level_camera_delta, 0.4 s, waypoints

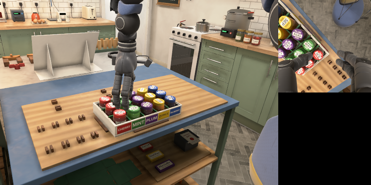R -33 352 685, 0 100 0, -20 0 -98, 74, tips 0 -49 176, 15 48 178, -15 47 178. Base. Camera 525, 2 43 90, 100 -5 0

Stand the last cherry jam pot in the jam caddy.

done
